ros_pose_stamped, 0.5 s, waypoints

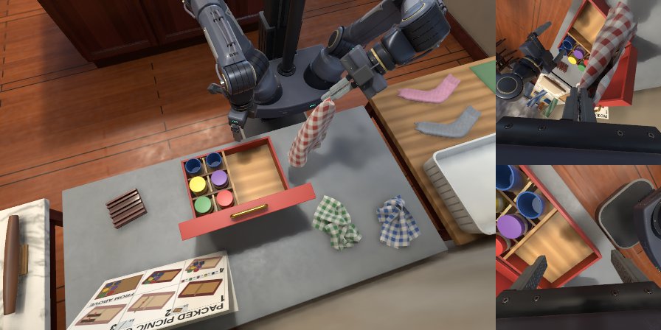R 331 -318 1011, 0 1 -100, -82 57 1, 100. L 442 -123 1212, 0 -71 -71, 81 41 -41, 3. Base. Camera 759 -421 1730, -37 10 -93, 29 96 -2
right_pose: {position: {x: 0.3312, y: -0.3182, z: 1.0112}, orientation: {x: -0.462, y: 0.887, z: 0.005, w: 0.001}}
right_gripper: {position: 0.0995}
left_pose: {position: {x: 0.4423, y: -0.1229, z: 1.2120}, orientation: {x: 0.421, y: 0.822, z: -0.339, w: 0.177}}
left_gripper: {position: 0.0025}
base: {forward: 0.0000, left: 0.0000, turn_left: 0.000}

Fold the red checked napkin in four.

right_pose: {position: {x: 0.3312, y: -0.3180, z: 1.0112}, orientation: {x: -0.462, y: 0.887, z: 0.005, w: 0.001}}
left_pose: {position: {x: 0.4417, y: -0.1250, z: 1.2124}, orientation: {x: 0.259, y: 0.887, z: -0.366, w: 0.112}}
left_gripper: {position: 0.0003}
base: {forward: 0.0000, left: 0.0001, turn_left: 0.000}
